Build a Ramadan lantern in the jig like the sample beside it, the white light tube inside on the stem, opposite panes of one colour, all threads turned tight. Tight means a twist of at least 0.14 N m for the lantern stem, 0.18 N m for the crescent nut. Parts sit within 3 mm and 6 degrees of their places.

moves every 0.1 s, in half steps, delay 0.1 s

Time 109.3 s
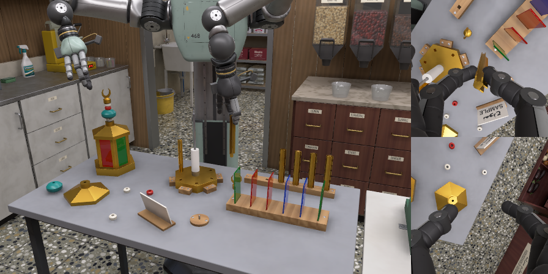C521 R403562530532590472514466407053t500464645i523603629m500535647r477603629e360500623 L516589520516598515534509406003t500512644i523420645m500491645r477416643e561486546

L387532536498408502500i500501500r500504502e456562487
L401554557498408502500e483578483
L418566569497412504500e499584484
L429572575497416504500e498584489
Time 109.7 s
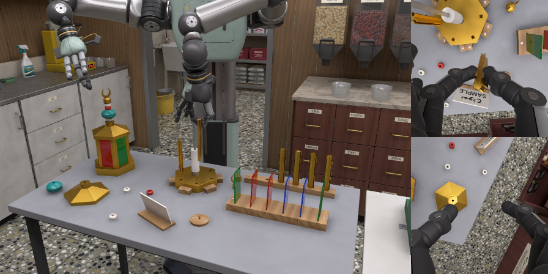C521 R402562530532590472513466407053t500464645i523603629m500535647r477603629e360500623 L488598528501598520589508454003t500512644i523422645m500491645r477421645e551502543

L435572576498422502500e493582493
L447564564498434502500e490572498
L462554546498452502500e488558500
L480546525500474502500e489542502
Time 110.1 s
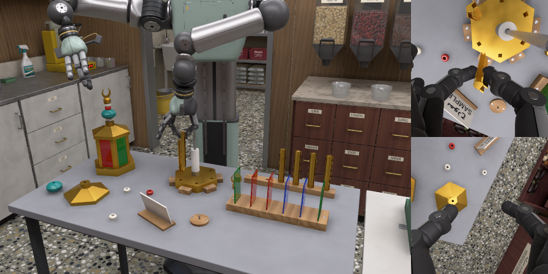C521 R403562530532590472514466407053t500464645i523603629m500535647r477603629e360500623 L475611541491598517600509501003t500512644i523422645m500491645r477421645e550514542

L496540510e491526503
L504522501e494514501
hold
L504498503
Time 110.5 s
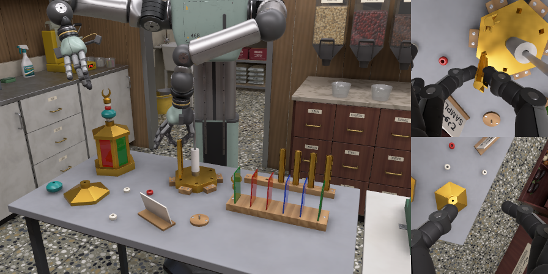C521 R402562530532590472513466407053t500464645i523603629m500535647r477603629e360500623 L472620544489598515599509513003t500512644i523422645m500491645r477421645e549520542

hold
hold
hold
L504502503502498498500
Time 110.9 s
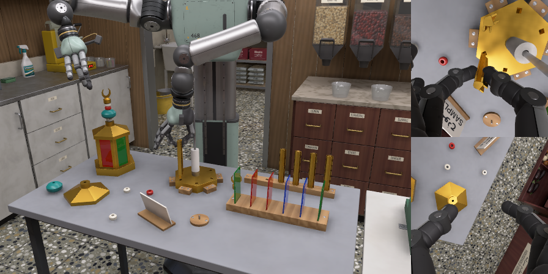C521 R403562530532590472514466407053t500464645i523603629m500535647r477603629e360500623 L472620544489598515599510512003t500512644i523422645m500491645r477421645e549521542

L504504503505498497500
L502504502
hold
hold
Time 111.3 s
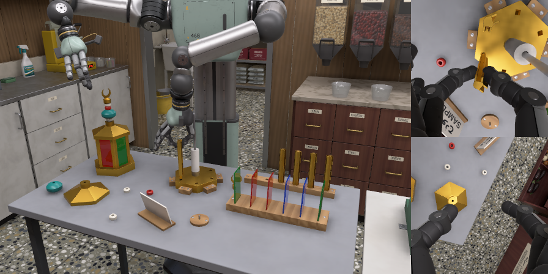C521 R403562530532590472514466407053t500464645i523603629m500535647r477603629e360500623 L472621544490598517599508513003t500512644i523422645m500491645r477421645e547521543

hold
L504498501
L504500501502498502500
L504504501
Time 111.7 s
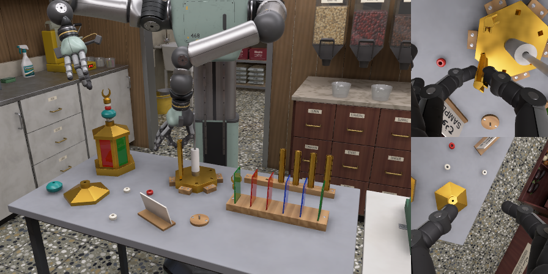C521 R403562530532590472514466407053t500464645i523603629m500535647r477603629e360500623 L472621544490598517599508513003t500512644i523422645m500491645r477421645e548522542

L504506503
L502506502
L502506502
L502508502
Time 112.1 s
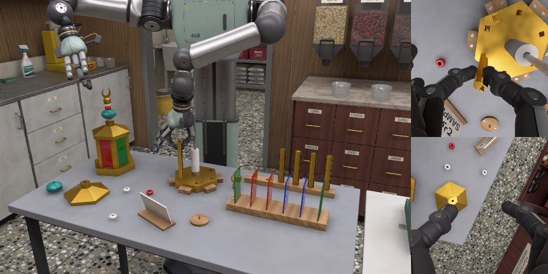C521 R403562530532590472514466407053t500464645i523603629m500535647r477603629e360500623 L473622544489598518599509514003t500512644i523422645m500491645r477421645e548523543

L502508502
L504508501
L504506501
L504504503
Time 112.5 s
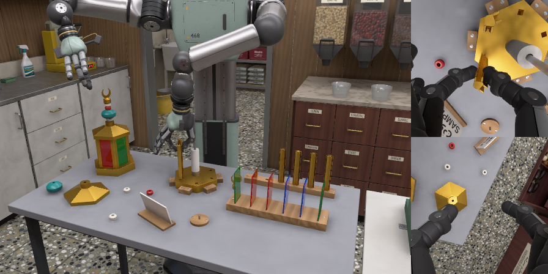C521 R402562530532590472513466407053t500464645i523603629m500535647r477603629e360500623 L473624544489598518599508514003t500512644i523422645m500491645r477421645e548524543

L502502502
hold
hold
hold
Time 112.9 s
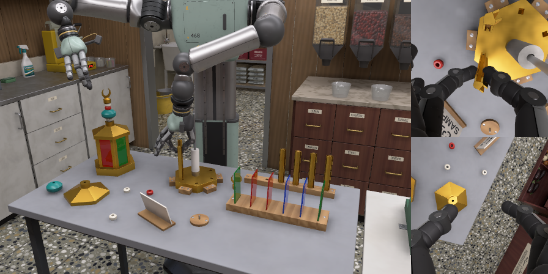C521 R403562530532590472514466407053t500464645i523603629m500535647r477603629e360500623 L473625544489598518599508514003t500512644i523422645m500491645r477421645e548524543

Lt500489495m500516492
Lt500501500m500501500
Lm500499500
hold
Lt500501500
Lm500500499
Lt500505500i500498499m500496500r500498499
L502494502t500511500i500488494m500489500r500488493
L502476502t500513500i500486492m500487500r500484490
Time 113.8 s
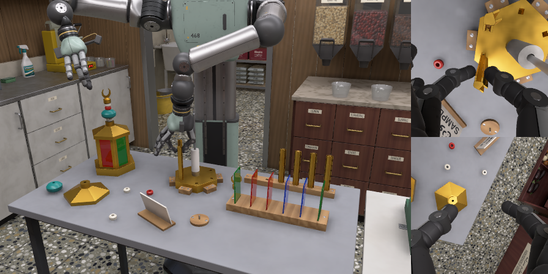C521 R403562530532590472514466407053t500464645i523603629m500535647r477603629e360500623 L473625544489598518599509514012t500516644i523421644m500487646r477420644e548524543

L504456503t500508501i500486492m500491501r500484490
L508438499i500487491r500489492
L513430494500506500500i500489492r500492494
L534450479500528500500i500493494r500494495
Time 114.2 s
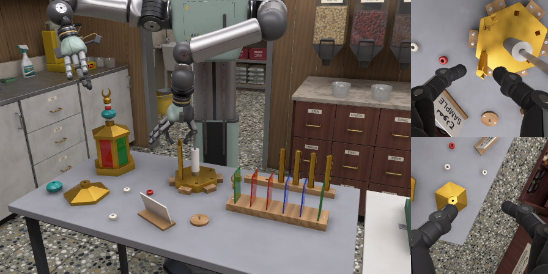C521 R403562530532590472514466407053t500464645i523603629m500535647r477603629e360500623 L473615543489598518599509514032t500526645i523403634m500476647r477403633e550520542

L555478462500552500500e506456499
L579494442502572498500i500499499
L595498429502586498500i500496496
L607500429500592500500i500496496
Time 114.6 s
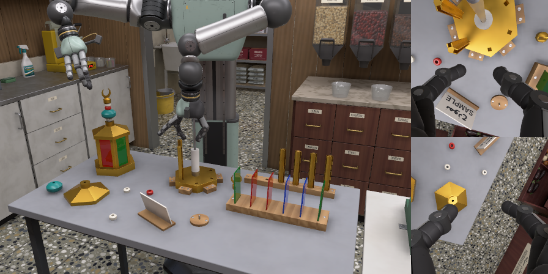C521 R403562530532590472514466407053t500464645i523603629m500535647r477603629e360499623 L487610534498598522596508472032t500526645i523401632m500476647r477398630e552510542

L612500437500596500500
L614502462500598500500i500497498e509456506
L618506487500598500500e530458505
L624510512498598498500e556472503
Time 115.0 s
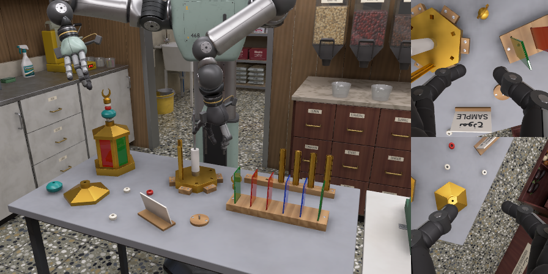C521 R403562530532590472514466407053t500464645i523603629m500535647r477603629e360500623 L511611522513597518553509415032t500526645i523399631m500476647r477398630e555501543

L624512535498596498500e581488503
L624516545500596498500e596494508
L624516549500594498500e605504513
L623516551498592498500e620512524
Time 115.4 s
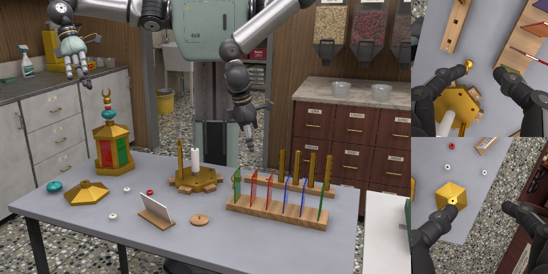C521 R403562530532590472514466407053t500464645i523603629m500535647r477603629e360500623 L538614529523597505483508402032t500526645i523397629m500476647r477398630e573496544

L617514550498588500500e626526535
L601512541500576498500e619528542
L578512531500560498500e593530540
L547520522500536498500e564536529
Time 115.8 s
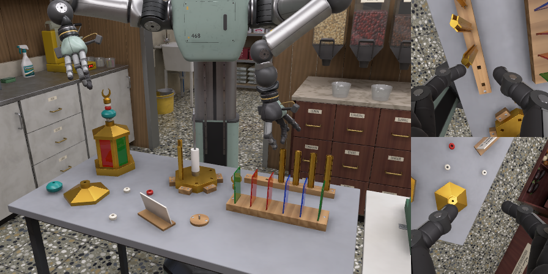C521 R403562530532590472514466407053t500464645i523603629m500535647r477603629e360500623 L561617538521597490430508429032t500526645i523397629m500476647r477398630e600500551

L521524510500514500500
L506518503500504500500
hold
hold
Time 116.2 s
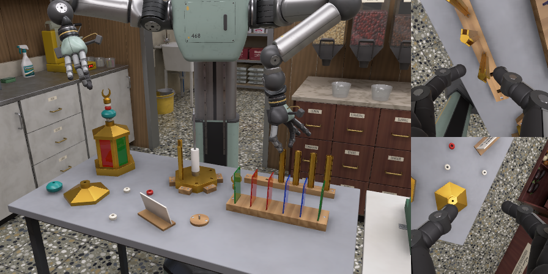C521 R403562529532590472514466407053t500464645i523603629m500535647r477603629e360500623 L565621540520597488422508438032t500526645i523397629m500476647r477398630e608506556

hold
hold
hold
L500514500t500496500m500504500
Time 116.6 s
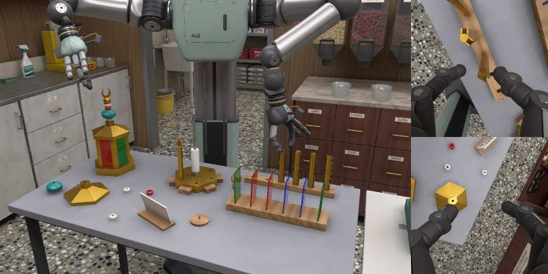C521 R403562530532590472514466407053t500464645i523603629m500535647r477603629e360500623 L565621540520597488422508438032t500526645i523397629m500476647r477398630e608506556

L498528500t500494500m500505500
L500528500m500506500
L502520500t500495500m500506500e500526498
L502510502t500495500m500506500
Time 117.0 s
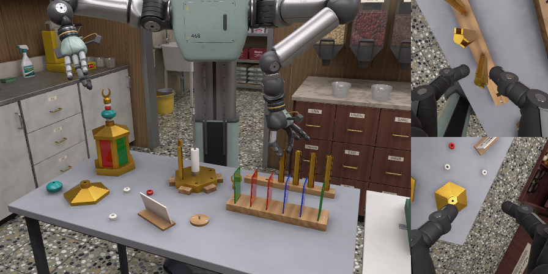C521 R403562529532590472514466407053t500464645i523603629m500535647r477603629e360500623 L565626540521597488422509438022t500521645i523397629m500481647r477398630e607509554

Lt500495500m500506500
Lt500495500m500506500
Lt500495500m500506500
Lt500495500m500506500
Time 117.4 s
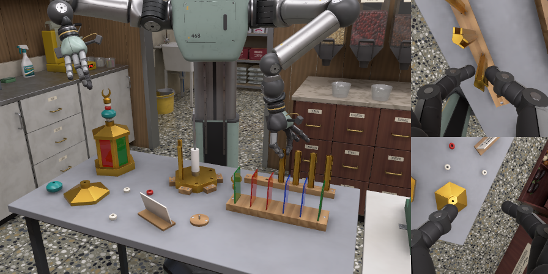C521 R403562530532590472514466407053t500464645i523603629m500535647r477603629e360500623 L565627540520597488422508438010t500516645i523397629m500488647r477398630e608511555

Lt500495500m500506500
Lt500495498i500501501m500508496
Lt500487493i500505504m500521488r500505504
Lt500480489i500506505m500531480r500506505
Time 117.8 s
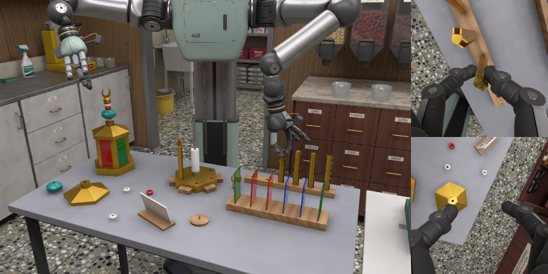C521 R403562530532590472514466407053t500464645i523603629m500535647r477603629e360500623 L565627540520597488422508438005t500513645i523398629m500491647r477398630e608511555

L502496502t500478488i500506505m500532479r500506505
L502478502i500506505m500532480r500506505
L499458506i500506505r500507505
L485450520500496500500i500507505r500507505
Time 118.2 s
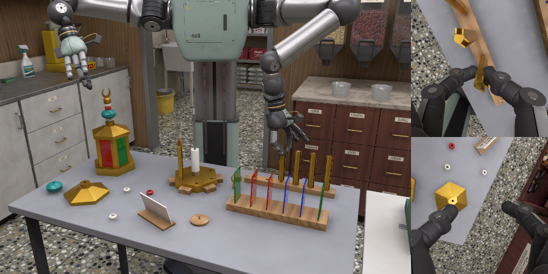C521 R403562530532590472514466407053t500464645i523603629m500535647r477603629e360500623 L565624540520597488422508438003t500512644i523405636m500492646r477405636e608510555

L467450537500492500500i500507504r500507504
L443458562502488500500i500504503r500507504
L422468578502482500500i500505503r500507504e414472457
L407476582502480500500i500505503r500507504e374458451
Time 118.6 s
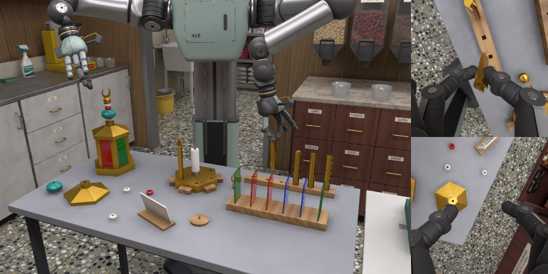C521 R403561530532590472514466407053t500464645i523603629m500535647r477603629e360500623 L555614550520597490427508432003t500512644i523411640m500492646r477414641e604505553

L400480575502480500500i500502501r500506503e363468459
L392488565502480500500i500502501e357482470
L385494556502480500500e353482482
L385496548502480502500i500502501r500502501e367494494
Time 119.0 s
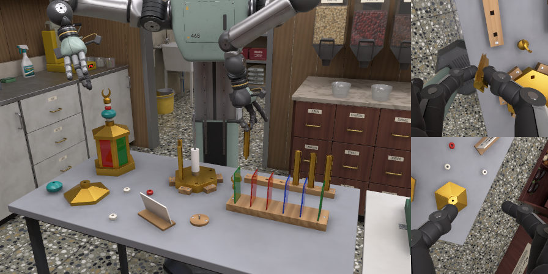C521 R402562530532590472513466407053t500464645i523603629m500535647r477603629e360500623 L533611564522597493438509422003t500512644i523416643m500492646r477421644e574499544

L383498545504480503500e373494507
L385500546504480503500e380492517
L386498540502480502500e393502521
L398504517500482502500e420516517
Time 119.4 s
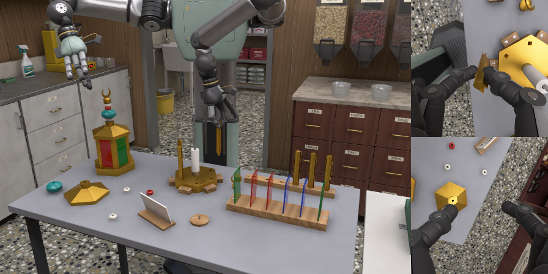C521 R403562530532590472514466407053t500464645i523603629m500535647r477603629e360500623 L507611574522598498450510414003t500512644i523417643m500492646r477422645e545497545

L410510491501484504500e445522513
L435518467501486504500
L458526459500488502500
L481532470500494502500
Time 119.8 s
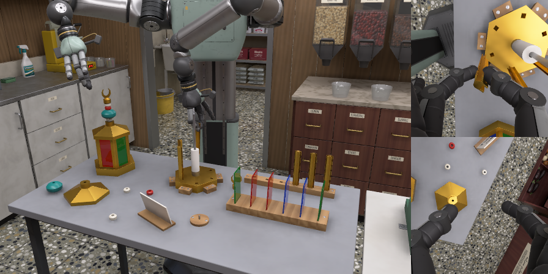C521 R402562530532590472513466407053t500464645i523603629m500535647r477603629e360499623 L489614570521598501461510409003t500512644i523417643m500492646r477422645e531501548

L493534491e494536497
L500522500e501526496
Le502514498
L504498503
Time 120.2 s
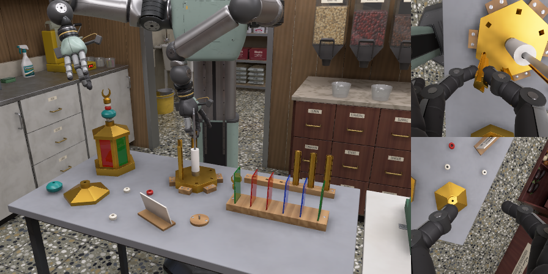C521 R403562530532590472514466407053t500464645i523603629m500535647r477603629e360499623 L487620567520598502462509408003t500512644i523417643m500492646r477422645e530507547

hold
hold
hold
L502502502500500498500
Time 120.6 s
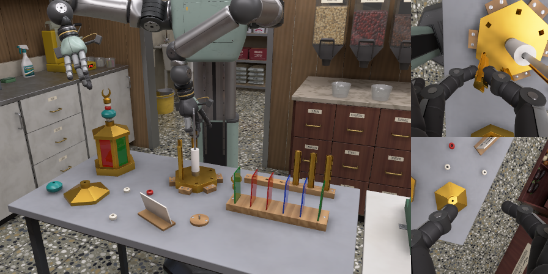C521 R403562530532590472514466407053t500464645i523603629m500535647r477603629e360500623 L487620567520598502462509408003t500512644i523417643m500492646r477422645e530507547

L500504502499500496500
hold
hold
hold
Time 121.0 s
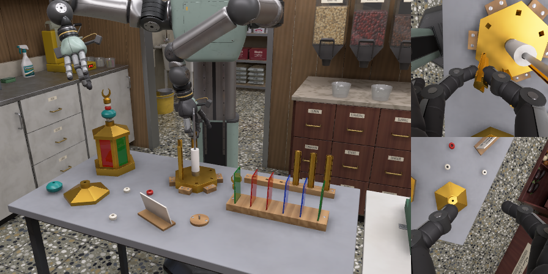C521 R402562530532590472514466407053t500464645i523603629m500535647r477603629e360500623 L487621567522598501462510408003t500512644i523417643m500492646r477422645e528508548

hold
L502500502
hold
L501504504500500498500
L502506502
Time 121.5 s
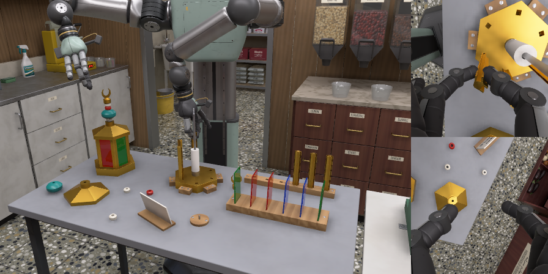C521 R403562530532590472514466407053t500464645i523603629m500535647r477603629e360500623 L487621567522598501462510408003t500512644i523417643m500492646r477422645e528508548

L502508502
L502508502
L504508503
L504506501
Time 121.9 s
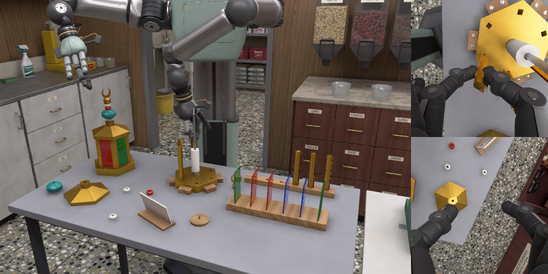C521 R402562530532590472513466407053t500464645i523603629m500535647r477603629e360500623 L486623568523597501462510408003t500512644i523417643m500492646r477422645e527510548

L502506500
L502508502
L502506502
hold
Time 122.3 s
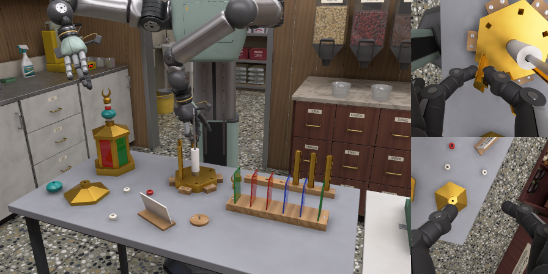C521 R403562530532590472514466407053t500464645i523603629m500535647r477603629e360500623 L486625567523597501462510408003t500512644i523417643m500492646r477422645e527511548

hold
L504500503t500484493i500501500m500526486
Lt500494498m500509496
Lt500501500i500499500m500500501
Li500499500m500499500
Lt500501500
Lt500501500m500500499
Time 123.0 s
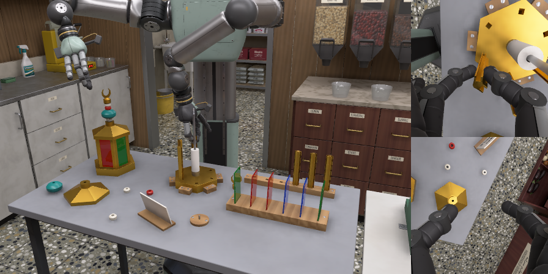C521 R403562530532590472514466407053t500464645i523603629m500535647r477603629e360500623 L486625568523597501462510408007t500513645i523417643m500489647r477422645e527511548

Lt500503500m500498499
L502496502t500508500i500494496m500492499r500492496
L502480502t500512500i500490493m500488500r500486492
L503462509i500489492m500489500r500483489
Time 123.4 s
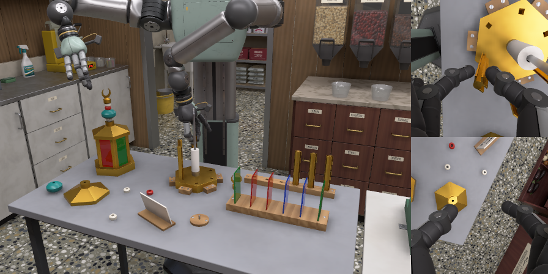C521 R403562530532590472514466407053t500464645i523603629m500535647r477603629e360500623 L486624568523597501462510408016t500518645i523414642m500485646r477418644e527511548

L500458535t500506500i500487491r500487491
L500462561t500502500i500490493m500497500r500489492
L504470572i500493494
L514476563r500495496e489488506
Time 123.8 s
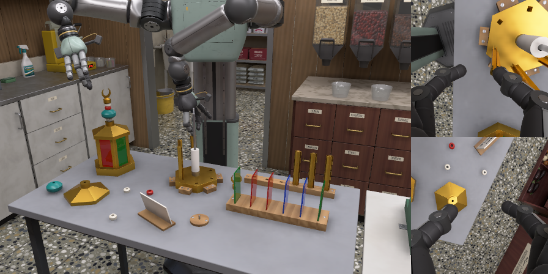C521 R403562530532590472514466407053t500464645i523603629m500535647r477603629e360500623 L486616576522597501462510408032t500526645i523400631m500476646r477402632e526507549

L540484529500506500500i500498498
L567490489500512500500i500498498r500498498e545476483
L592494459500514500500e566452483
L609494443500516500500e582446483
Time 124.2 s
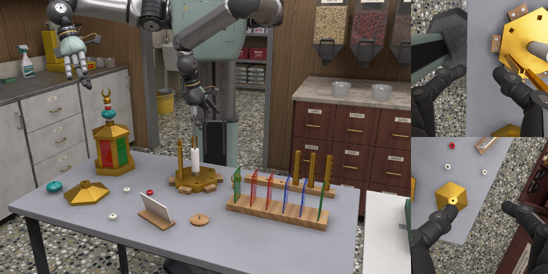C521 R402562530532590472513466407053t500464645i523603629m500535647r477603629e360500622 L496613579522597500457510410032t500526645i523401633m500476646r477398630e530503548

L613494440500518500500e598470482
L613496442500518500500i500497498e612488482
L613500442498518498500
L613500440498518498500i500496496
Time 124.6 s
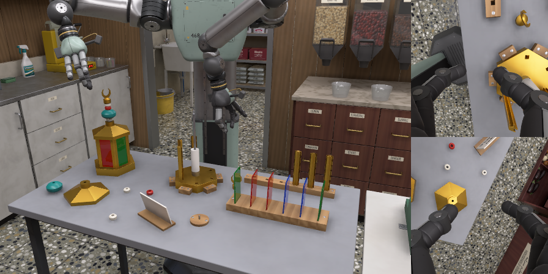C521 R403562530532590472514466407053t500464645i523603629m500535647r477603629e360500623 L521613566522597497446510417032t500526645i523401632m500476646r477398629e552495544

L613502440498518500500i500497497
L611504441498518500500e629504515
L613506440498518500500e642526526
L613508440498518500500e638528537
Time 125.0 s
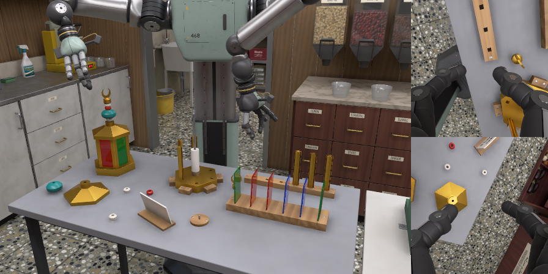C521 R402562530532590472513466407053t500464645i523603629m500535647r477603629e360500623 L544613553522597493435509425032t500526645i523398629m500476646r477398629e579494546

L615512440498518500500e632532548
L611514443498518500500e618538556
L597514451498516500500e600538557
L578514460498512500500e575538549
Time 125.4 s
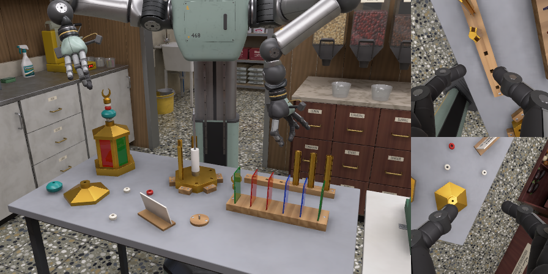C521 R403562530532590472514466407053t500464645i523603629m500535647r477603629e360500623 L569617540521597489425509434032t500526645i523398629m500476646r477398629e608501556

L544518477498508500500e540538527
L520524491e515530509
L505516497
hold
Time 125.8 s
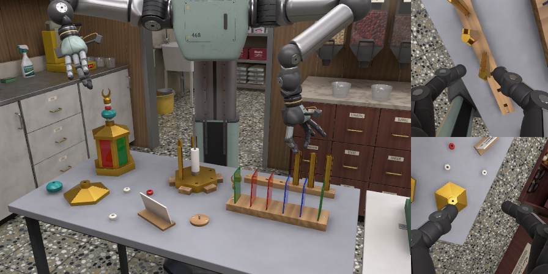C521 R403561530532590472514466407053t500464645i523603629m500535647r477603629e360499623 L578621535520597488422509438032t500526645i523398629m500476646r477398629e619508564

L500498502
hold
hold
hold
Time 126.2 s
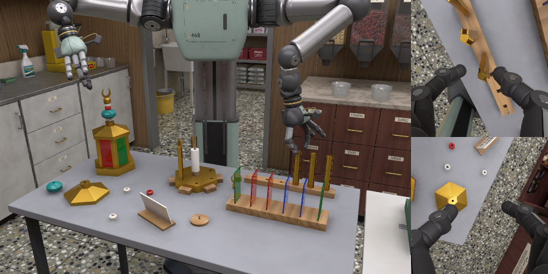C521 R403562530532590472514466407053t500464645i523603629m500535647r477603629e360500623 L577621535520597488422508438032t500526645i523398629m500476646r477398629e619508564

L498514500t500499500m500501500
L496528499t500495500m500504500e490528488
L498530500
L500522502t500495500m500504500
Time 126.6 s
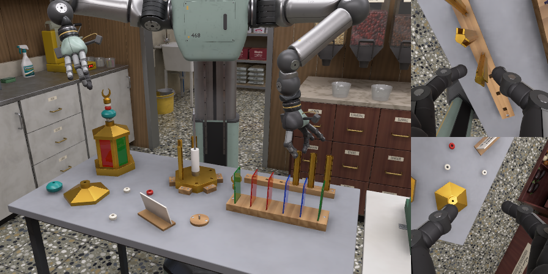C521 R403562530532590472514466407053t500464645i523603629m500535647r477603629e360500623 L577626535520597488422509438026t500523645i523398629m500479646r477398629e618512563

Lt500495500m500504500
Lt500495500m500504500
Lt500495500m500504500
Lt500495500m500504500
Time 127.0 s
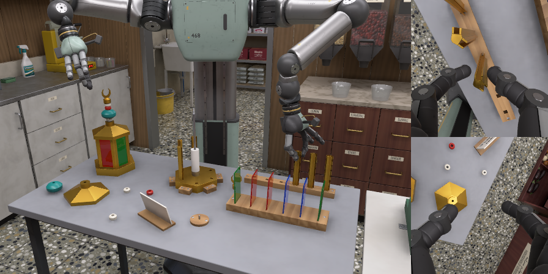C521 R403562530532590472514466407053t500464645i523603629m500535647r477603629e360500623 L577627535520597488422508438016t500517645i523398629m500483646r477398629e618513562

L502500502t500495500m500504500
Lt500495500m500504500
Lt500495500m500504500
Lt500495500m500504500
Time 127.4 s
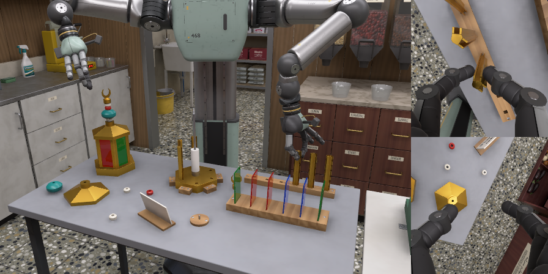C521 R403562530532590472514466407053t500464645i523603629m500535647r477603629e360500623 L577627535520597488422508438008t500513645i523398629m500487646r477398629e618513562

Lt500497499m500506498
L500496502t500489495i500504504m500519491r500503503
L500478502t500482490i500506505m500530483r500505505
L498458502500496500500t500479488i500506505m500532481r500506505
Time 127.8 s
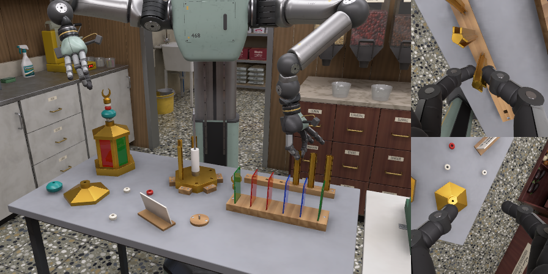C521 R403562530532590472514466407053t500464645i523603629m500535647r477603629e360500623 L577627535520597488422508438004t500511645i523399631m500489646r477399630e618513562

L484450501500480500500t500478488i500506505m500532481r500506505
L465452502500458500500t500479489i500506505r500506505
L441462502500432500500i500507505r500507505e435480453
L425472502502414500500r500507505e408470442
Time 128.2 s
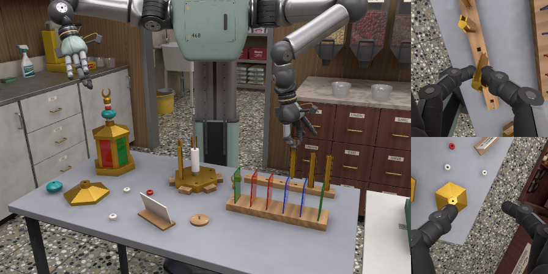C521 R403561530532590472514466407053t500464645i523603629m500535647r477603629e360500623 L572617535522597492438508422003t500510644i523406637m500489646r477406636e616509561

L417478500502406500500e405466448
L417480500502402500500i500504503r500505503e413472459
L422484503502404500500i500505503r500503502e432490470
L422484503500404502500i500503502r500503501e443492478
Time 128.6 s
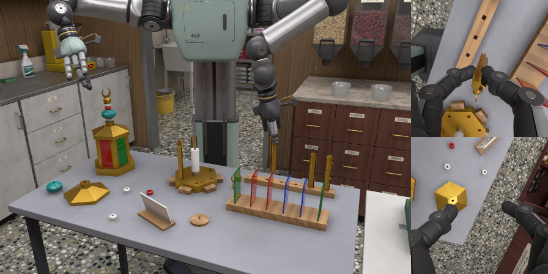C521 R402562529532590472513466407053t500464645i523603629m500535647r477603629e360500623 L553612535522597509503509400002t500509644i523412640m500489646r477413641e597502550

L422490505500402502500e456502485
L420492503500402502500i500501500r500502501
L420498503500404502500i500501500r500505502
L421498501500404502500
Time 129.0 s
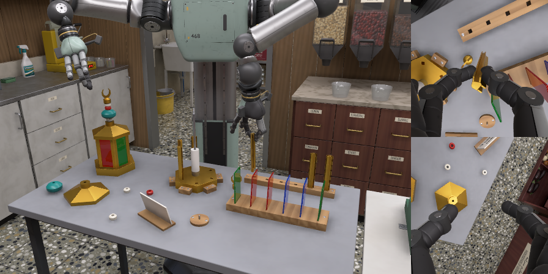C521 R403562530532590472514466407053t500464645i523603629m500535647r477603629e360500623 L535611535510597521569509428002t500509644i523415642m500489646r477415642e588503546

L422500503500404502500i500503501r500504502
L422498505500404500500i500504502r500503502e489532494
L422498505500404500500e487528494
L420498505498404502500t500480489i500504502
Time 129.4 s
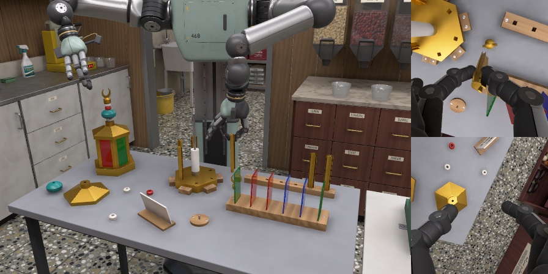C521 R403562530532590472514466407053t500464645i523603629m500535647r477603629e360500623 L515611535492597521600508500002t500509644i523419644m500489646r477421645e585512545

L420498505498404502500
L420500507500404500500
L420500507500404500500
L424504508498406500500e455528492
